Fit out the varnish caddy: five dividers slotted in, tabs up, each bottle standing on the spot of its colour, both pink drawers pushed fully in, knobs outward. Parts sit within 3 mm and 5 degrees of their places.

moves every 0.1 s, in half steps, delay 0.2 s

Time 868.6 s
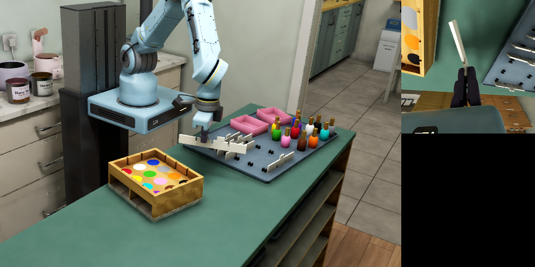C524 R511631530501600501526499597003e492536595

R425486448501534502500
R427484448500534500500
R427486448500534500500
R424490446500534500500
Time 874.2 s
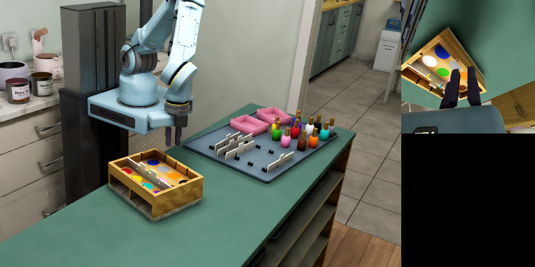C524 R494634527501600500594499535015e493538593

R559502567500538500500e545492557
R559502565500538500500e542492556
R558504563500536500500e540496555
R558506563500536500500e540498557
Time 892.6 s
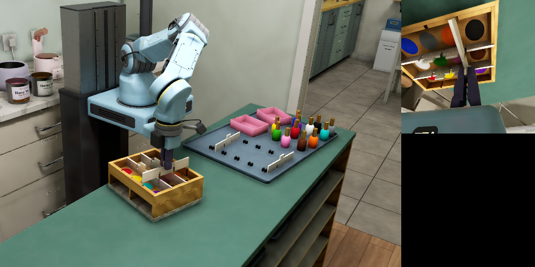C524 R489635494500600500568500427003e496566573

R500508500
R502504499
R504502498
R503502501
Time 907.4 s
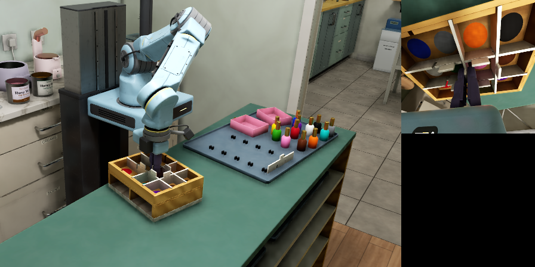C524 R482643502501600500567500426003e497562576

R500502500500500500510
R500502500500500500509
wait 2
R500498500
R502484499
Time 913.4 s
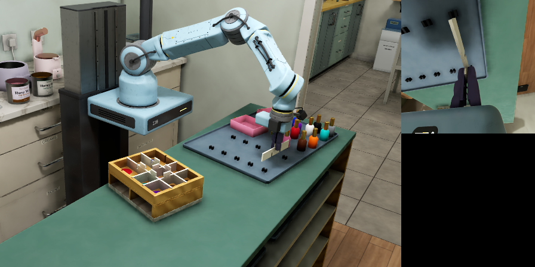C524 R566642549500600500575500434003e536565619

R402480460
R404482459500502500500
R402482460500504500500
R402480460
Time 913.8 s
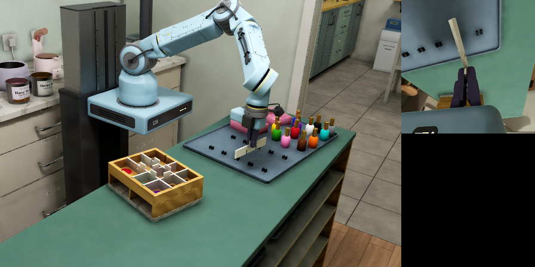C524 R543637539500600500573500432003e526555612

R404480459500504500500e465482467
R404480459
R404482459500504500500
R404480459
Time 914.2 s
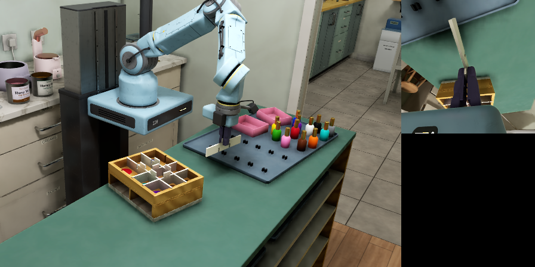C524 R525634532501600500572500430003e520551606

R404482461499504503500
R402482460
R404480461500502500500
R404480459500504500500
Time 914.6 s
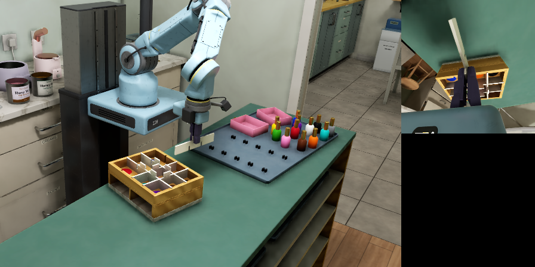C524 R504630523500600500570500428003e510548598

R409488461
R415500465500502500500
R436524474
R463544483
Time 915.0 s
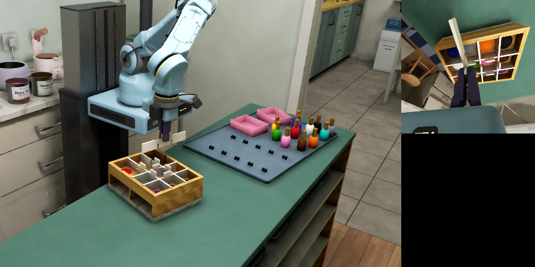C524 R483626515500600500568500427003e499547589

R484544492e503526480
R492532497
R500514500
hold
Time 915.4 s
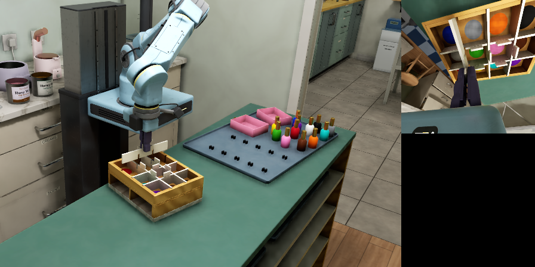C524 R473633510501600500568500427003e495551582

hold
R501506502500502500500
R501512502
R500512500
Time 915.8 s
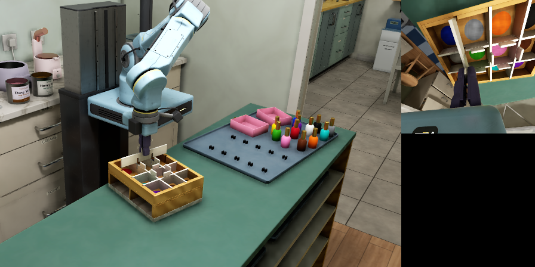C524 R473635511500600500567500426003e496552582

R499508498
R498504501
R500502504
R503502503
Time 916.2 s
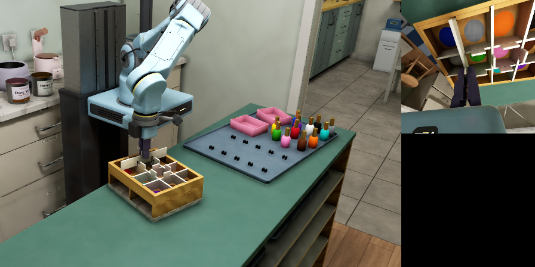C524 R473637510500600500567500426003e496553581

R506502500500500500500
R504502498
R498504501
hold
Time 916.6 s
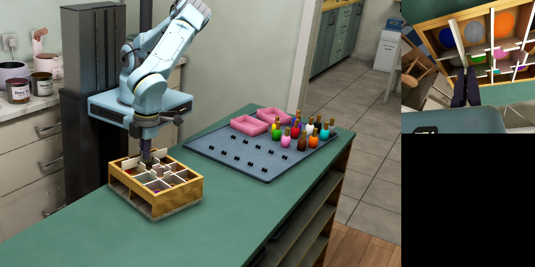C524 R474638511500600500567500426003e496553581

hold
hold
R500504500
R500508500
R500510500
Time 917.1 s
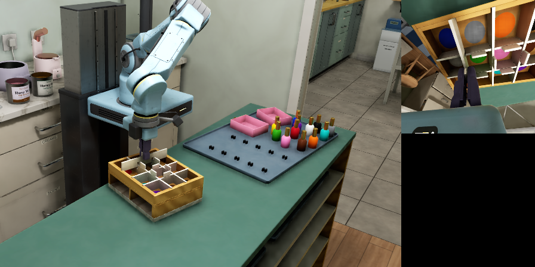C524 R474638511501600500567500426003e496553581

R500508500
R499506498
R497504497
hold
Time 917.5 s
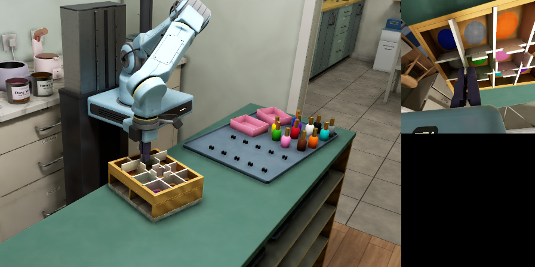C524 R474640511501600500567500426003e496554581

R501504502
hold
hold
hold
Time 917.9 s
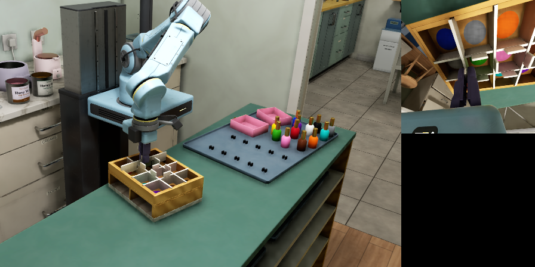C524 R473641511501600500567500426003e496554580

R500504500
R500510500
R500514500
R500510500
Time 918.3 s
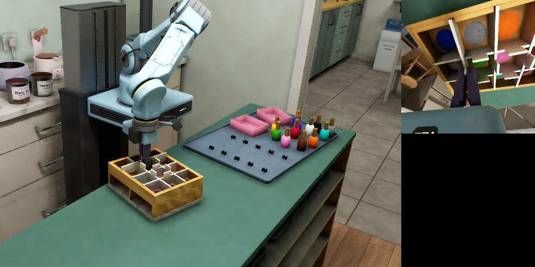C524 R473642511500600500567500426003e496555580

R500506500
hold
hold
R500502500500500500520
hold
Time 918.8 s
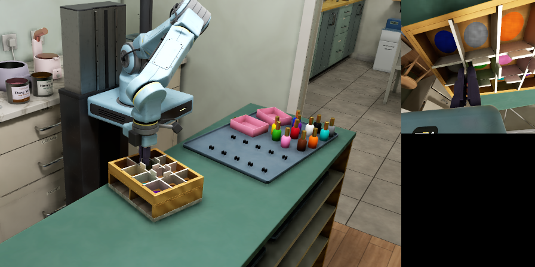C524 R473643511501600500567499426003e496556580

hold
hold
hold
hold
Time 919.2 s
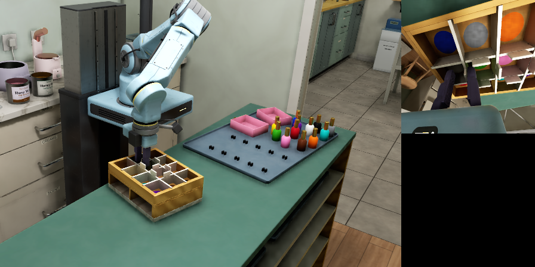C524 R473643511501600500567499426026e496556580

R499490498
R501474497
R508458503
R519448514500498500500
R537456533500492500500
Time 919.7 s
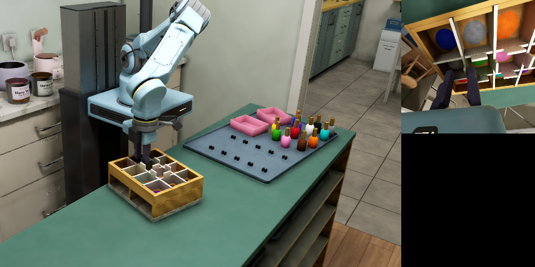C524 R474640510501600500567499426026e496555580

R562474552500484500500
R577490562500476500500e540470561
R577498562500468500500
R572500559500464500500
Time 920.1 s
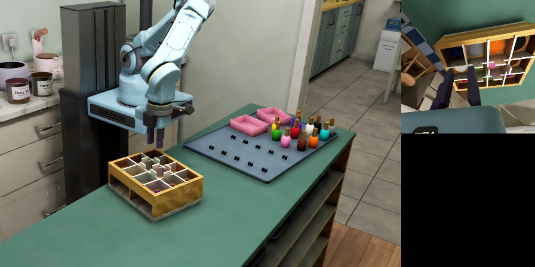C524 R484632519501600500574499432026e499547589

R569498558500462500500
R571498558502462499500
R568498557503462501500
R568498557500462500500
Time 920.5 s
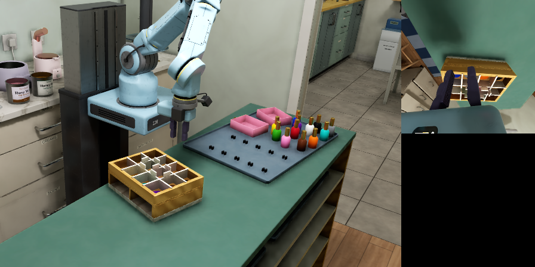C524 R499632532501600500589499454026e505541601

R570498556500462500500
R567500555500462500500
R567500555500462500500
R568498557500462500500e515490543
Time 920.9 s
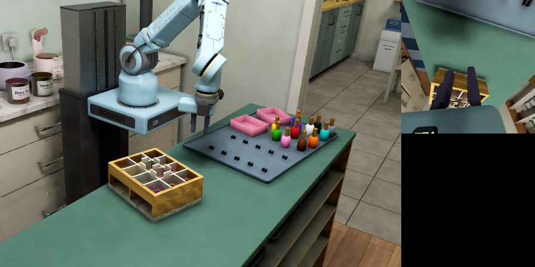C524 R514631544501600500598499481026e508536611

R568498557500462500500
R570498556500462500500
R567498555500462500500
R568498557500462500500
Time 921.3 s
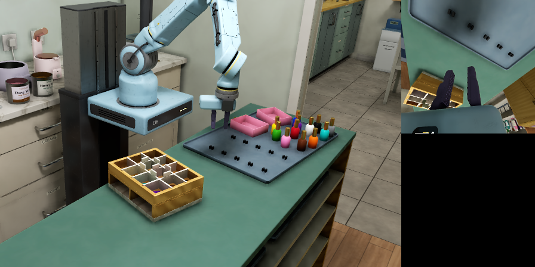C524 R529631556501600500599499510026e511534620

R571500558500462500500
R567500555500464500500
R567498555500462500500
R568498557500462500500
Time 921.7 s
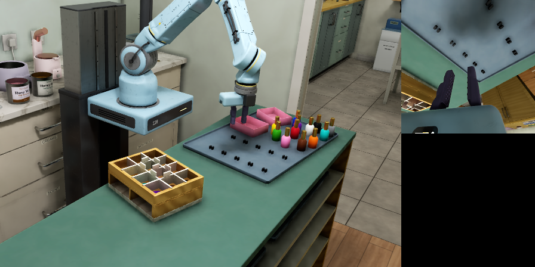C524 R544631568500600500593500538026e513533627

R568498557500462500500
R567500555500462500500
R567500555500464500500e521512526
R568498557500462500500e523514525
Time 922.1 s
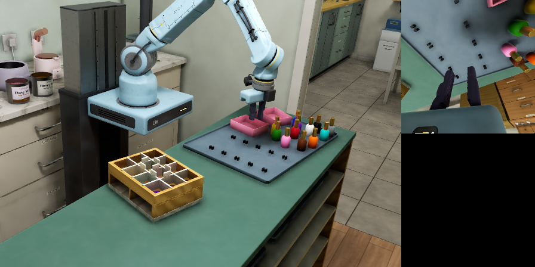C524 R559630580500600500578500563026e516533632

R568498557500462500500e520514522
R567498555500464500500e520516518
R569500558502462499500e523520519
R572500559502464499500e525522518
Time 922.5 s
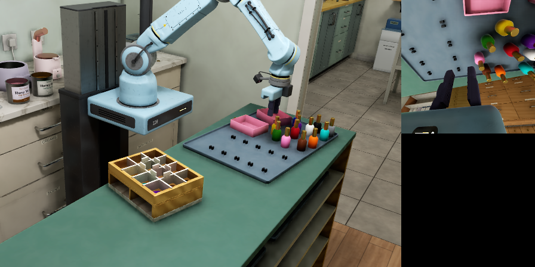C524 R573630592500600500557500582026e521536638

R578498565500466500500
R577504562500474500500
R562514551500484500500
R539522532
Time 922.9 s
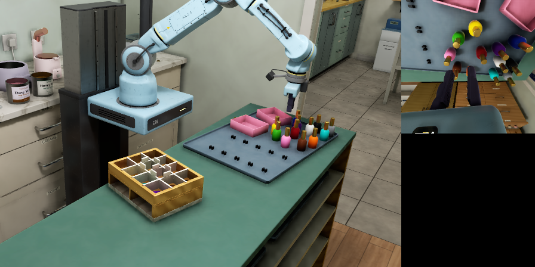C524 R590630606500600501534500594026e526541642

R519526516499498498500
R506522504
R500510500
hold
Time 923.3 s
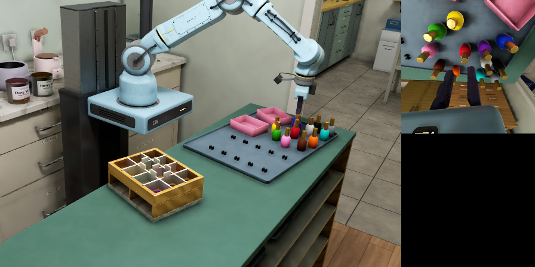C524 R597635612500600500529500596026e531547644

hold
R500510500
R501520502
R501524502
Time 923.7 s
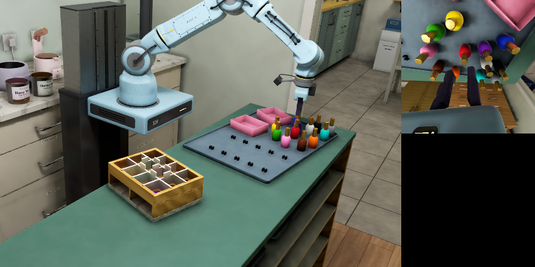C524 R597635612500600500529500596026e532548644

R501526502
R500530500
R499536498
R498530496
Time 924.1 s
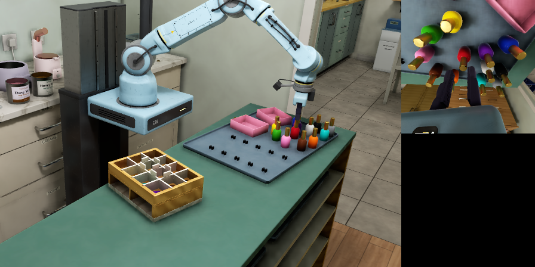C524 R597641612500600500529500596026e533550644

R499520498
R500508500
hold
hold
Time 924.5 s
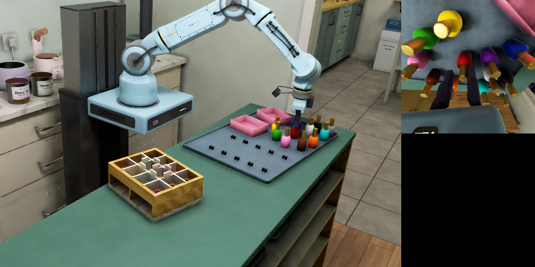C524 R597646612500600500529500596026e535553643

R500500500500500500474
hold
hold
hold
hold
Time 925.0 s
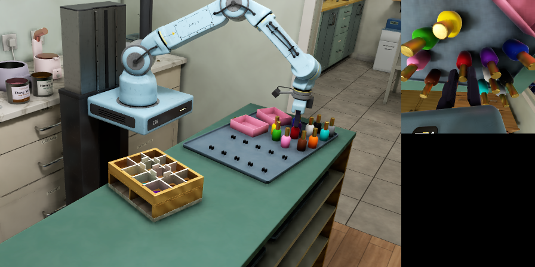C524 R597647612500600500529500596014e535553643

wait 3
R500498500
R500484500
R499462498
R497432497
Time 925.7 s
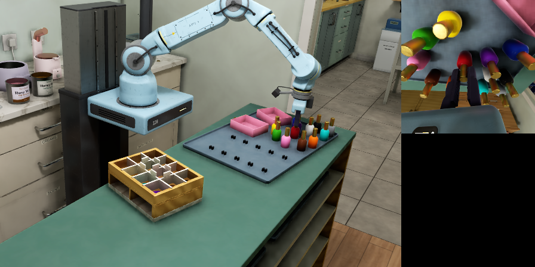C524 R597646612500600500529500596014e535553643

R493412492
R475412480500502500500
R453432463501506502500
R431458446501512502500e458456487
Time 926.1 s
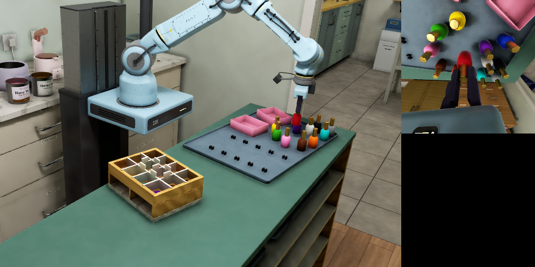C524 R596631611500600500529500596014e531546644

R418482436500516500500e461462483
R413494434500520500500
R411496430500524500500
R414494431500526500500
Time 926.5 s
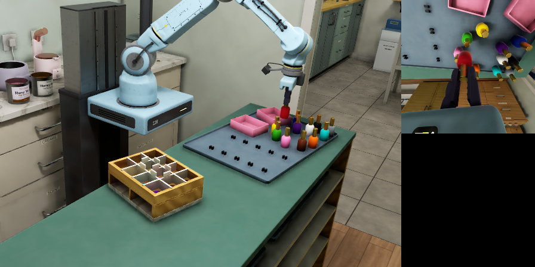C524 R578623597500600500540500591014e519535640

R415494433500526500500
R413496434500524500500
R415496433500524500500
R412496432500526500500
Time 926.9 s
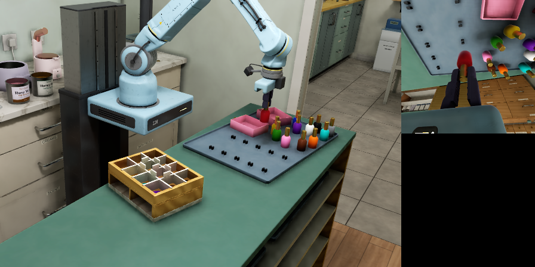C524 R561622584501600500555499583014e513530635

R414494431500526500500e476490473
R412496432501524502500
R412496432501524502500
R412496432500526500500
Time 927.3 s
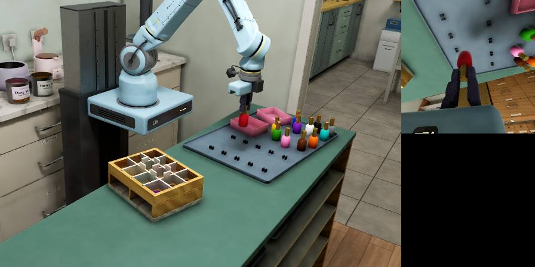C524 R543621569501600501570499571014e507527629

R412494432498526501500
R415494433498524501500
R414496431500526500500
R412496432500526500500
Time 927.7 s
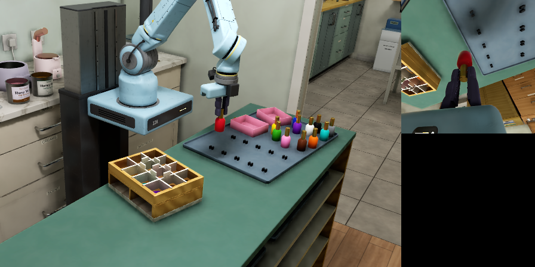C524 R524620555500600500582500557014e501526621

R413496434500526500500
R415496435500524500500
R411496430500526500500e482518451
R414496431498524501500
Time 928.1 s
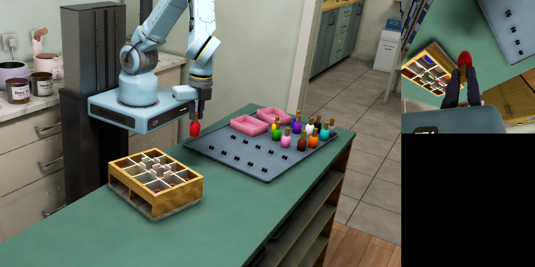C524 R505620540501600500592499540014e496527611

R413496434498526501500
R415494433500524500500
R412494432500524500500
R415496433500520500500
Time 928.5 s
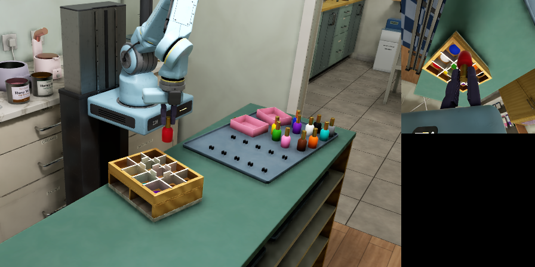C524 R486619526501600500598500522014e491531600

R419498438500516500500
R431508448500510500500
R447518459498506501500
R471524477
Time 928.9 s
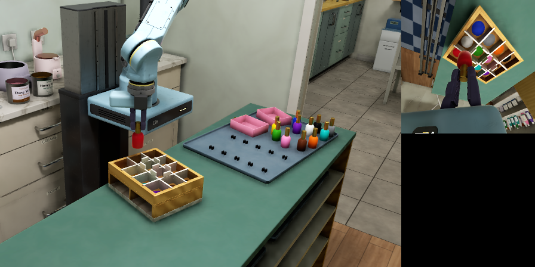C524 R468618512501600500600499509014e483538588

R490524491
R499514498
Re507506497
hold
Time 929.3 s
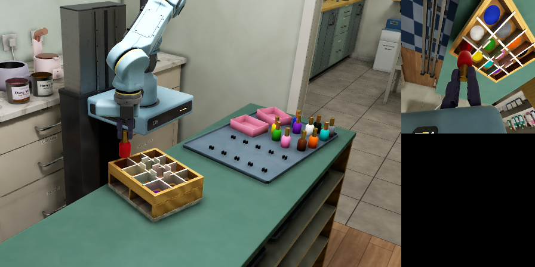C524 R463623507501600500600500507014e479542582

hold
R501516502
R502532504
R502546504
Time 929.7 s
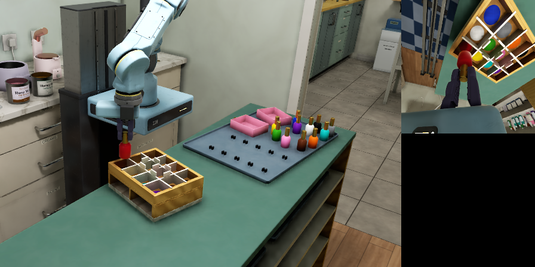C524 R463624507500600499600500507014e481543581

R501546502
R500538500
R500524500
hold
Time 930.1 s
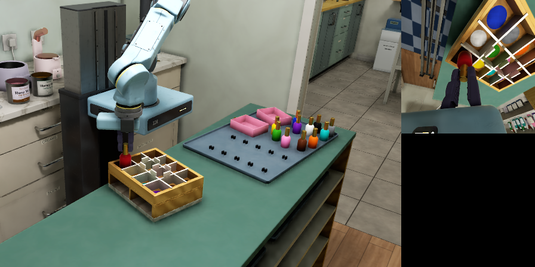C524 R463633508500600500600500507014e481546579

R500502500
hold
hold
R500500500500500500512
hold
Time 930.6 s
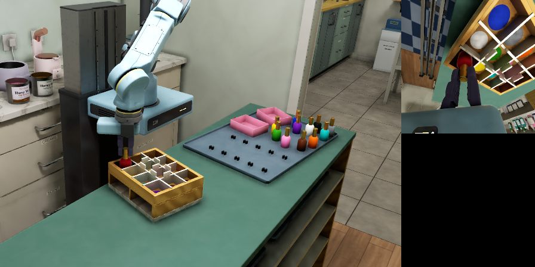C524 R463635508500600500600500507014e482547578

hold
hold
R500498500
R500486500
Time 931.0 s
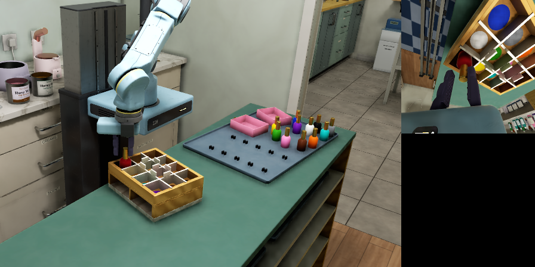C524 R463635508500600500600500507026e482547578

R503468501
R510454509
R521450520500498500500
R544466540500494500500
